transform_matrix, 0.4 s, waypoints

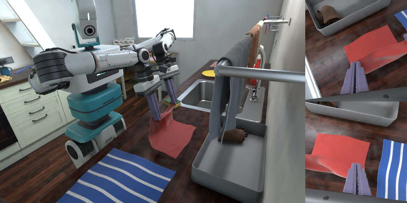R 461 -27 1053, 24 1 -97, 7 -100 0, 2. L 452 148 1052, 35 -11 -93, -31 -95 0, 2. Base. Camera 823 -566 1444, -52 73 -44, 83 55 -6
right matrix: 0.968 0.072 0.240 0.461 0.071 -0.997 0.015 -0.027 0.241 0.002 -0.971 1.053; gripper: 0.002
left matrix: 0.884 -0.307 0.353 0.452 -0.285 -0.952 -0.114 0.148 0.371 0.000 -0.929 1.052; gripper: 0.002
base: 0.000 0.000 0.000

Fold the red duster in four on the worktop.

right matrix: 0.969 0.060 0.241 0.473 0.059 -0.998 0.012 -0.028 0.241 0.002 -0.971 1.049; gripper: 0.000
left matrix: 0.877 -0.308 0.370 0.462 -0.284 -0.952 -0.117 0.146 0.388 -0.002 -0.921 1.048; gripper: 0.000
